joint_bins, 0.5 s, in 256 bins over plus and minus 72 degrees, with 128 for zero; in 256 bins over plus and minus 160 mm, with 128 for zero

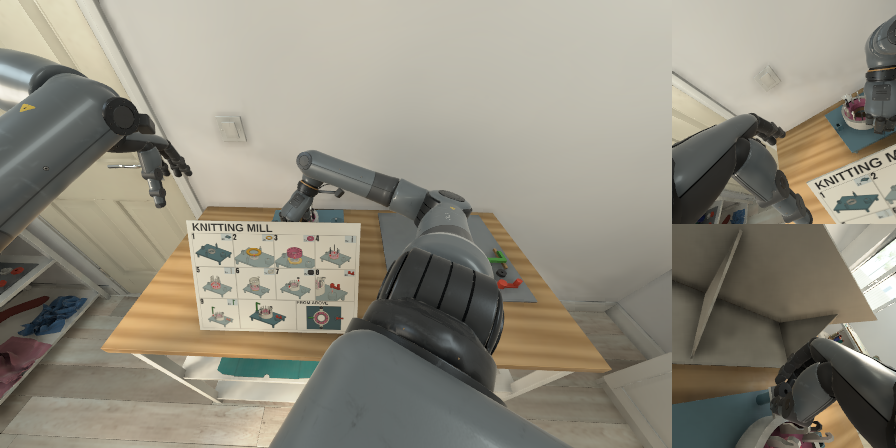R joints -1 72 5 98 107 -81 -80, 473 -443 918, 14 -2 -99, 14 99 0, 17, tips 17 27 123, 25 60 124, 6 61 124, -13 40 62. L joints 95 8 -52 64 68 -75 23, 603 -232 1165, 0 1 -100, -65 76 0, 96, tips 17 13 122, 29 -106 123, 6 -107 125, -18 -107 121. Torso joints 659. Base. Head -58 42. Camera 94 -71 1421, 39 -63 -67, -85 -53 0

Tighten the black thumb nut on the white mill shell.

115 130 135 138 122 146 150 4 129 135 125 128 125 127 128 125 126 128 129 125 128 128 128 128 128 128 128 255 128 128 128 128 128 128 128 128 128 128 128 128 129 128 128 128 128 128
